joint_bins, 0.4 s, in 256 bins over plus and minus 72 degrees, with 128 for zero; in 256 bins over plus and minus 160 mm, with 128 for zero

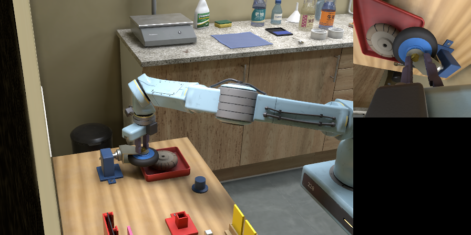R joints 3 75 -70 67 41 93 147, 626 -328 101, 0 -1 -100, 86 52 0, 23. Torso joints 546. Base. Camera 904 829 795, -28 -85 -45, -95 31 2

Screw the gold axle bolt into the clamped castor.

130 125 133 128 125 124 111 80 128 128 128 128
